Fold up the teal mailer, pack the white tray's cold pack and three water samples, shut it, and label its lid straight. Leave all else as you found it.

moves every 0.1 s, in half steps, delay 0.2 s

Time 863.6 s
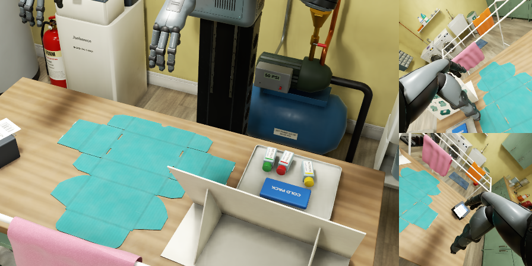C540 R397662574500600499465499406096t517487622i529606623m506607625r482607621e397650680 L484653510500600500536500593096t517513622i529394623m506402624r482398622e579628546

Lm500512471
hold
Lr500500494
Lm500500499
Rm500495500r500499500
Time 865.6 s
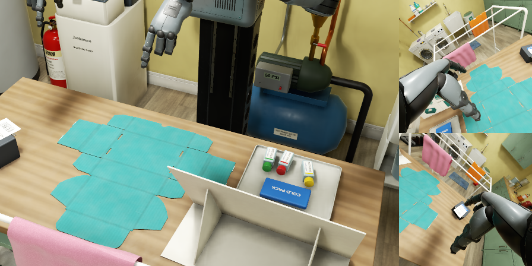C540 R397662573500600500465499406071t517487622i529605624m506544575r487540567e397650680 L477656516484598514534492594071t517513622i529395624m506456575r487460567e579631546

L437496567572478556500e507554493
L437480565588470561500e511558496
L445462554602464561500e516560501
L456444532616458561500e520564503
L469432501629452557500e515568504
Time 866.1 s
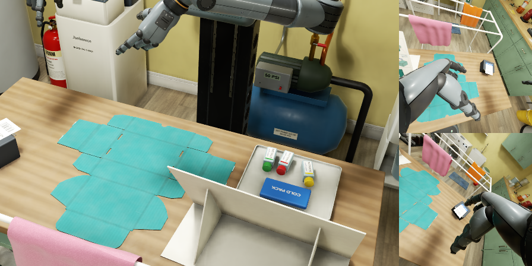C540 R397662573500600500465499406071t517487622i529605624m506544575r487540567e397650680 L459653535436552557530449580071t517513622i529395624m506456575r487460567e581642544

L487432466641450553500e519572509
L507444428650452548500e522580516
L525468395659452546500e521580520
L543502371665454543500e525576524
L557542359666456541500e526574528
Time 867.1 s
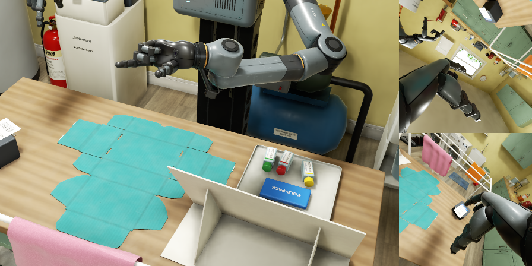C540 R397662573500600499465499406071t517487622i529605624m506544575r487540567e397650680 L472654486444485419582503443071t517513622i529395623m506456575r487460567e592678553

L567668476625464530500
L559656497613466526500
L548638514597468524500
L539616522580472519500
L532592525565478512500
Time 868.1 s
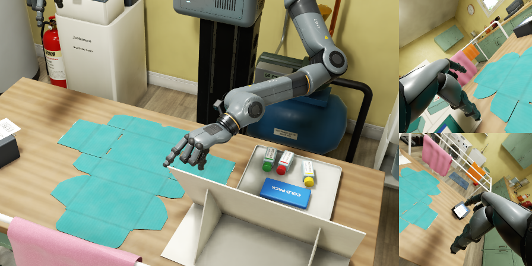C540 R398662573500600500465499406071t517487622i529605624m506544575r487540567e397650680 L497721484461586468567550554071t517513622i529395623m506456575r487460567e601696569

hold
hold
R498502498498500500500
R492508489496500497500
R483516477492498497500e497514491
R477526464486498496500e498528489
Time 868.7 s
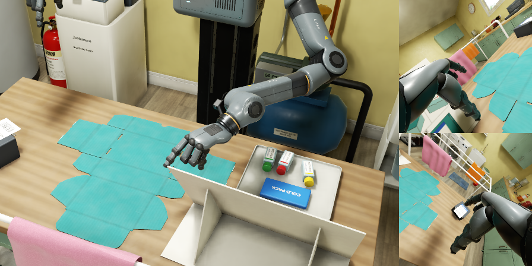C540 R397662573500600499465499406071t517487622i529605624m506544575r487540567e397650680 L497721484461587469567550555071t517513622i529395623m506456575r487460567e601696570

R471538451483498493500e496536485
R469550442481496493500e497542481
R470562432477494494500e498548475
R476570423474492496500e500552472
R485584419476490498500e502556464
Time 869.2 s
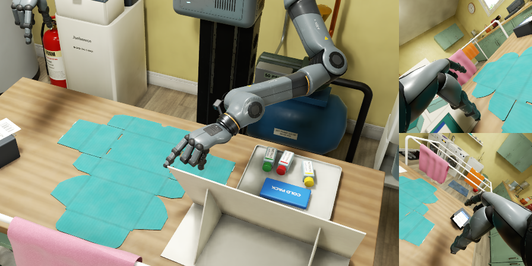C540 R390672560506599485467488406071t517487622i529605624m506544575r487540567e396657677 L497721484461587468567550555071t517513622i529395623m506456575r487460567e601697570

R497590415475486502500e504556462
R516596413477484506500e507556459
R534596416478480509500e510554453
R549592421478478511500e511548453
R562586429480476511500e511538453
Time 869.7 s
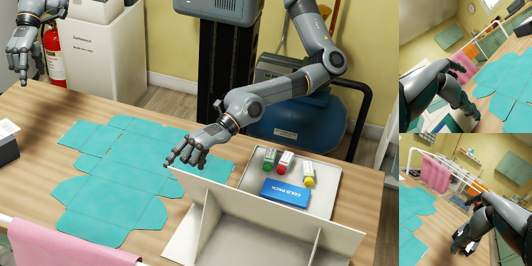C540 R390695537508594467480469407071t517487622i529605623m506544575r487540567e396671666 L497721484461587468567550555071t517513622i529395623m506456575r487460567e601696570

R571578438482476511500e511532455 L500500500
R571566449484476512500e513528459
R567554460486478510500e512522465
R555540472489482508500e510518473
R541528482491486507500e507512479
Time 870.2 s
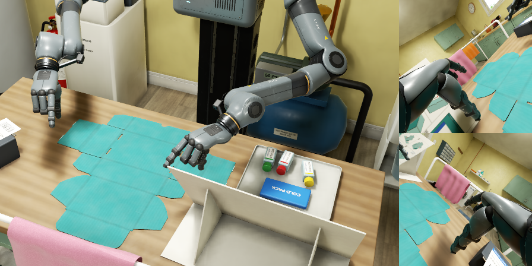C540 R406716520507589454504454411071t517487622i529605623m506544575r487540567e399680653 L497721484461587468567550555071t517513622i529395623m506456575r487460567e601696570

R524516492495492503500e504506488
R509506497
hold
hold
R505530483t500502501i500498501 L461512504507494493500t500498501i500502501
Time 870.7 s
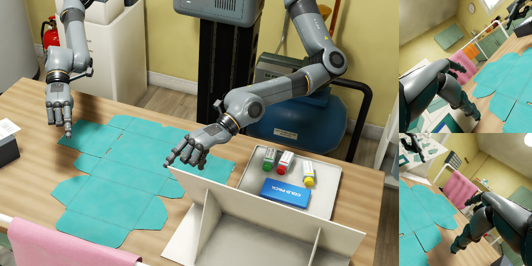C540 R414721516508587451514450414071t517487622i529605623m506544575r487540567e401683649 L497721484461587468567550555071t517513622i529395623m506456575r487460567e601696570

R511558467i499495502 L422526508515488484500i500505502
R510566465t500504501 L401534509517486480500t500496501
R506556477i500494501 L403534509517486480500i500506501e399506474
R506542491t500504501i500498500 L407532512517486482500t500496501i500503500
R504530501t500511502i500494501m500500499r500500499 L413530512515488482500t500489502i500506501m500500499r500500499
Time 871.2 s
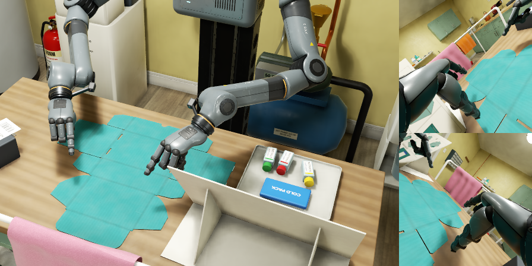C540 R415732510508587451514450414065t517490623i528601625m506544575r487540567e404688643 L482728486473593476567536565066t517510623i529399625m506456575r487460567e586700567

R501526504t500504500i500500499m500501500r500499500 L435534514510492487500t500496500i500500499m500500501r500499500
R499528506t500505500i500497500 L462536510505494493500t500495500i500503500m500500501
R501518506t500502499r500500501 L485538508503496496500t500498499
R503510507t500504500i500496500 L497536506t500496500i500504500
R501510504t500503500m500499500 L501538504t500496500m500500499
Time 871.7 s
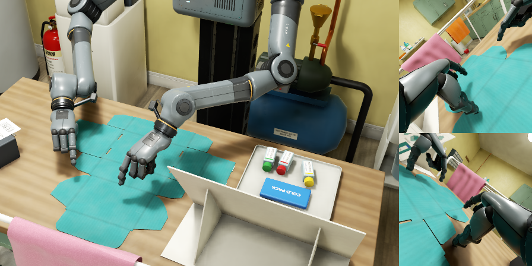C540 R416740510508587450514450415055t517499624i528596625m506544575r487540567e408692641 L465737489486598484564521574055t517502624i528405625m506456575r487459567e564699563

R500510502t501504500i500497500 L501536504t500495500i500503500r500501500
R499510504i500497500 L501522504i500503500
R499510504t501505500i500497500 L503516505t500495500i500503500
R500510502i500497500 L506516503t501495500i500503499
R498510502t501504500i500495500 L504516503t501495500i500503499
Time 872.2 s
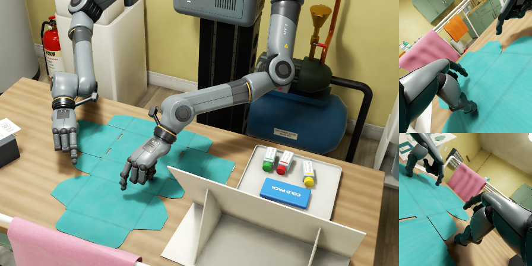C540 R416741512508587451514450414045t516505623i528591625m506544575r487540567e408693642 L465743491486598484564521574047t516496623i528410625m506456575r487460567e562701565

R497510504t501504500i500497499 L504516503t501495501i500504500
R499510504i500495499 L504516503t501495500i500506500
R500510502t501503500i500496500 L506516503i499506500
R500508502i499494500 L506516503t501494500i499505500
R499510504t500502500i499494500 L506516503t501497500i499505500
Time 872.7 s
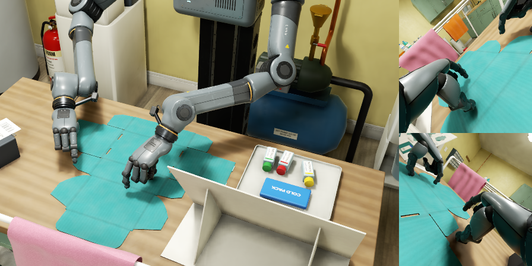C540 R416742513508587451514450414036t516512623i527584624m506543575r487540567e408693644 L466743492487598485564520574038t516491623i527417625m506456575r487460567e563702566

R497510504t500502500 L506514503t501498501i499505500
Rt500502500i499495500 Lt501497501i499505500
Rt501502500i500496500r500500499 Lt501497501i500503500
Rt501514498i499484497m500500497r500500497 Lt501497500i500504500
Rt502526494i498474492 Lt502486498i499513497m500500498r500500498
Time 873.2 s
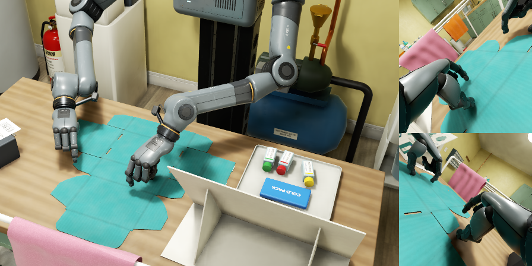C540 R416742514508587451514450415027t517517623i526576625m506543575r487540567e407693645 L467744493487598484564521574029t516485623i526424625m506456575r487460567e565703567

Rt499497501i500503501m500500501r500500501 Lt503476495i498522494m500500497r500500497
Rm500500502 Lt501499501i500496501m500500501r500499500
Rt499484503 Lt500509502r500500502
R500500498 Lt499517503r500500502
Rt500495501 Lt499517502
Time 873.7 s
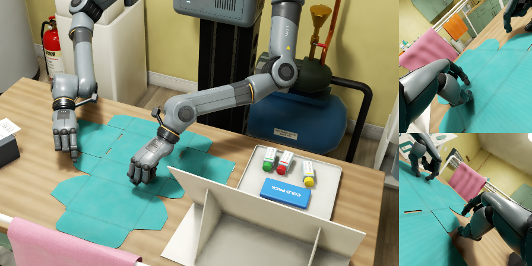C540 R415743514508587451514450415019t517523623i526572625m506543575r487540567e408694645 L467745493486598484564521574008t518470622i525435623m506456574r487460565e565703567

Rt500494501 Lt499516501
Lt499515501
Rt500494501 Lt499515501
Rt500493500 L506516501t499515501
L506522501
Rt500493500 L506526501t499514500
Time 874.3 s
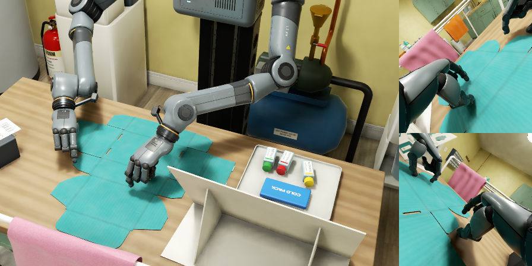C540 R415743514508587450514450415023t517520624i526575625m506544575r487540567e408693645 L467744493486598484564521574023t517480623i526425625m506456575r487460567e565703567

R500506498t500493500
L504526501
Lt499515501
Rt500494501
R502506498 Lt499515501
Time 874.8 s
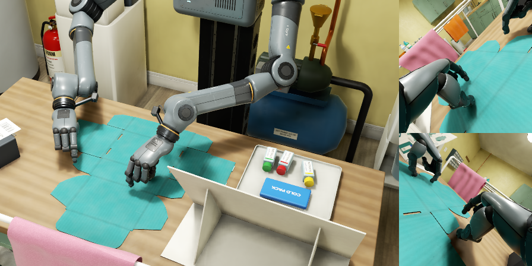C540 R415742514508586450514450415025t517518623i526575625m506544575r487540567e408693645 L467744493486598484564521574024t517481623i526425625m506456575r487460567e564703567

R509506497
R513506494
R515506492
R516508490 L506526501t500516501
R516508490t502497500
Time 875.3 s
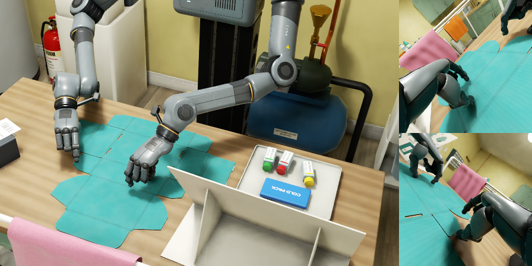C540 R417742514508587450514450415027t516516624i526575625m506544575r487540567e408694644 L466744493486598484564521574024t516481623i526425625m506456575r487460567e564703567

R513506494t502498500 Lt500516500
R511502494 L508526501t500517500
R507498493t505500501
R507492495t506501501 Lt501517500
R507490495t507503501
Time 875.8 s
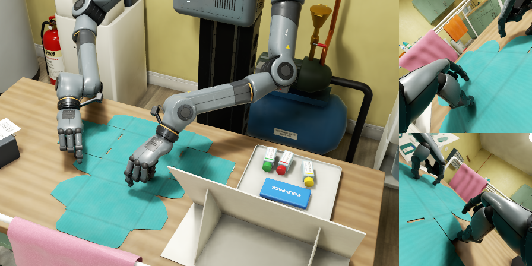C540 R419742513507587451514450414030t513513623i526575625m506544575r487540567e410696644 L466744493486598484564521574025t516482624i526425625m506456575r487460567e564703567

R505488495t507506500
R507484493t507507500
R509476491t507509500 Lt501513500
R516472490t507510499 Lt501512500
R520470489t507511499
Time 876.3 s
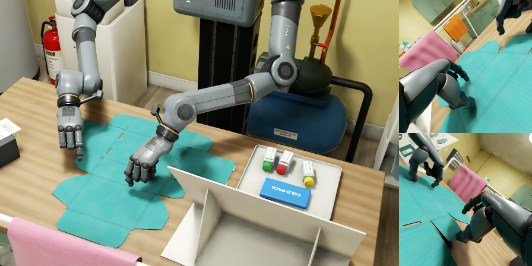C540 R420739513507587451514451414032t515511624i526575625m506544575r487540567e409696644 L466743493486598484564521574028t516485624i526425625m506456575r487460567e565703567

R524474488t507512499 Lt502511500
R520476487t501503500 Lt502510500
R501486496t496498500 L504528501
R475498506t495496500 Lt500509500
R460516512
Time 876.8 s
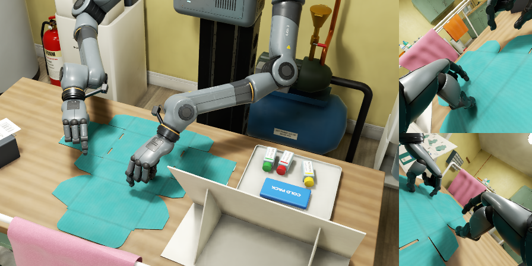C540 R425731511508587451514450415021t521521623i526575625m506544575r487540567e410696643 L467744493486598484564521574028t518485624i526425625m506456575r487460567e565703567

R464534508 Lt500508501
R477546504
R490552500t500499500 Lt501507501
R501544496 Lt501507501
R509524493 Lt501506501
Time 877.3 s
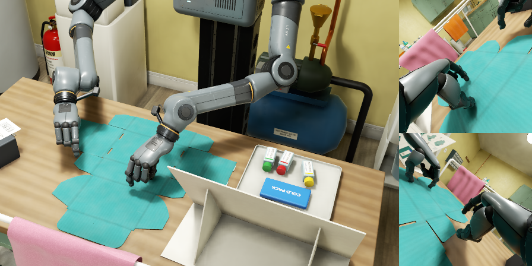C540 R417738514508587450514450415025t517518623i526575625m506544575r487540567e407693645 L467744493486598485564521574028t516485624i526425625m506456575r487460567e564703567

R513508492
R516504490 Lt501505501
R516498490 Lt502505500
R516486488
R523476485t505503501 L504528499t502504500
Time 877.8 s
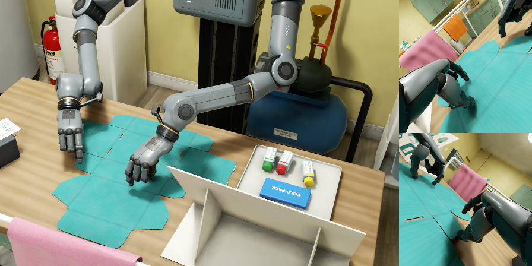C540 R419742513507587451514450415027t514516623i526575625m506544575r487540567e410696644 L467743493487598485564520574028t516485624i526425625m506456575r487460567e564703566

R531472485 L506528499
R541472482500502498500t509507501 Lt503503501
R552476478501506496500t512510501 Lt503502501
R557484473503514496500t514511500 L504526499t505501501
R559494471507526495500t517513500 Lt507500501
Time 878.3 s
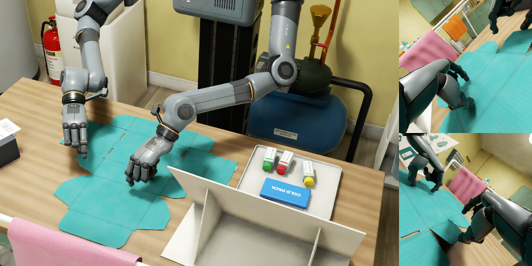C540 R424735511505587451514451414032t508510623i526575625m506544575r487540567e412698643 L467744493487598484565520574029t513486623i526425625m506456575r487460567e565703566

R560512469513534494500t518514500 Lt510499501
R558532467517534495500t519510500 Lt510498501
R550558467519528495500t519506501 Lt511498501
R529560470515520496500t511500501 Lt509499500
R512536488509512497500t505498500 L494528499
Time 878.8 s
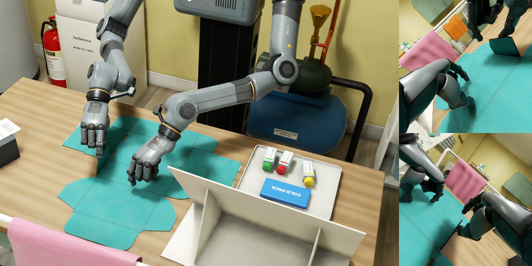C540 R438733506496592461493461408018t522525623i526575625m506544575r487540567e429710635 L468743493487598484564521574028t516484624i526425625m506456575r487460567e565703567

R498516500t500497500 L491528503t505496500
R494506501t497495501 L491528505t504495500
R492506497t495494501 L491526503500500502500t505495500
Rt494494501 Lt505495500
Rt494495500 L496526499
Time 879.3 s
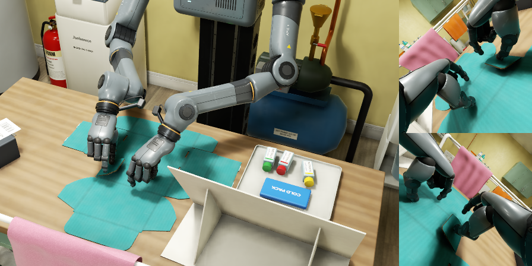C540 R441739504494594466486465407020t527522623i526575625m506544575r487540567e437713631 L468744493487598485564520574028t517485623i526425625m506456575r487460567e565703566

R499504496t496495500 L498526500
Rt496496500 Lt505494501
R497488495t496497500 L498526498
R490458498
R482432499t498500500 Lt505493500
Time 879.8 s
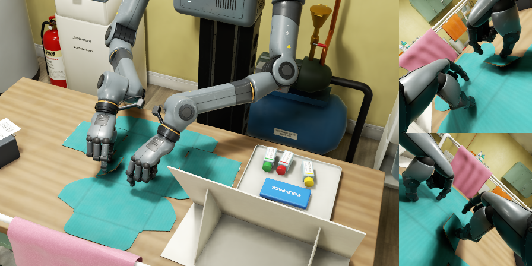C540 R440739504494594466485465407026t519516624i526575625m506544575r487540567e437713631 L467744493487598485565520573028t517484624i526425625m506456575r487460567e565703566

R480426501t499501500
R495454495506494499500t500502500
R525508482514486498500 L498526498
R534550477519482497500 L498526498t505493500
R519570483518484499500
